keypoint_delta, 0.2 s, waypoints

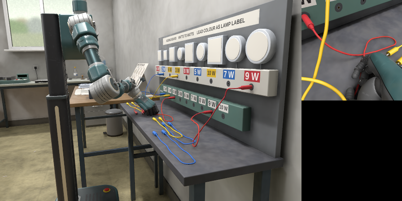R -1 305 1253, 20 86 47, 78 15 -61, 11, tips 17 29 106, 18 65 108, 7 44 74, -10 40 66, -21 39 60. Base. Camera 1085, 0 18 98, 100 3 0

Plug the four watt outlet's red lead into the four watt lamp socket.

R499500497503501497496500502i500500500m500500500r500500500l500500500 B500500500
